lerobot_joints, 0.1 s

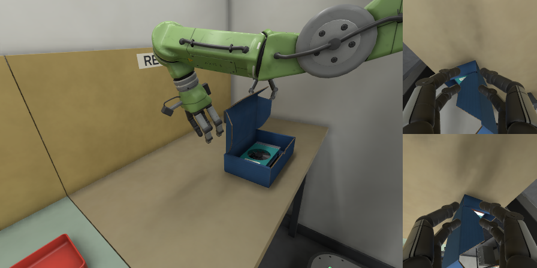R joints 6 7 54 38 145 139 -81, 534 -175 978, -15 31 -94, -90 -43 0, 36, tips 18 -26 147, 18 26 147, -18 26 147, -18 -26 147. L joints 12 8 51 41 140 144 -89, 530 222 979, -14 -31 -94, 91 -41 0, 34, tips 19 25 147, 18 -25 146, -18 -26 146, -18 25 147. Torso joints 837. Base. Camera 212 627 1207, 59 -69 -41, -78 -63 -7
{"right_j1.pos": 6.5, "right_j2.pos": 6.6, "right_j3.pos": 54.4, "right_j4.pos": 37.5, "right_j5.pos": 144.5, "right_j6.pos": 139.1, "right_j7.pos": -81.2, "right_grip.pos": 28, "right_thumb_x.pos": 18.4, "right_thumb_y.pos": -25.9, "right_thumb_z.pos": 147.1, "right_index_x.pos": 18.4, "right_index_y.pos": 25.7, "right_index_z.pos": 147.0, "right_middle_x.pos": -18.4, "right_middle_y.pos": 25.8, "right_middle_z.pos": 146.8, "right_ring_x.pos": -18.4, "right_ring_y.pos": -25.8, "right_ring_z.pos": 147.1, "left_j1.pos": 12.0, "left_j2.pos": 7.6, "left_j3.pos": 51.3, "left_j4.pos": 41.0, "left_j5.pos": 140.3, "left_j6.pos": 143.6, "left_j7.pos": -88.7, "left_grip.pos": 27, "left_thumb_x.pos": 18.6, "left_thumb_y.pos": 25.2, "left_thumb_z.pos": 146.9, "left_index_x.pos": 18.4, "left_index_y.pos": -25.2, "left_index_z.pos": 146.3, "left_middle_x.pos": -18.4, "left_middle_y.pos": -25.5, "left_middle_z.pos": 146.5, "left_ring_x.pos": -18.4, "left_ring_y.pos": 24.9, "left_ring_z.pos": 147.0, "t1.pos": 837.4, "forward.pos": 0.0, "left.pos": 0.0, "turn_left.pos": 0.0}

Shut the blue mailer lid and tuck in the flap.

{"right_j1.pos": 3.6, "right_j2.pos": 4.7, "right_j3.pos": 54.8, "right_j4.pos": 39.9, "right_j5.pos": 145.1, "right_j6.pos": 139.0, "right_j7.pos": -78.0, "right_grip.pos": 28, "right_thumb_x.pos": 18.4, "right_thumb_y.pos": -25.9, "right_thumb_z.pos": 147.2, "right_index_x.pos": 18.4, "right_index_y.pos": 26.0, "right_index_z.pos": 146.9, "right_middle_x.pos": -18.4, "right_middle_y.pos": 26.1, "right_middle_z.pos": 146.8, "right_ring_x.pos": -18.4, "right_ring_y.pos": -26.1, "right_ring_z.pos": 147.0, "left_j1.pos": 9.0, "left_j2.pos": 5.9, "left_j3.pos": 51.5, "left_j4.pos": 43.2, "left_j5.pos": 140.9, "left_j6.pos": 143.6, "left_j7.pos": -85.9, "left_grip.pos": 27, "left_thumb_x.pos": 18.9, "left_thumb_y.pos": 25.2, "left_thumb_z.pos": 146.9, "left_index_x.pos": 18.4, "left_index_y.pos": -25.3, "left_index_z.pos": 146.3, "left_middle_x.pos": -18.4, "left_middle_y.pos": -25.7, "left_middle_z.pos": 146.4, "left_ring_x.pos": -18.4, "left_ring_y.pos": 25.0, "left_ring_z.pos": 146.9, "t1.pos": 837.5, "forward.pos": -0.2, "left.pos": 0.1, "turn_left.pos": 0.0}
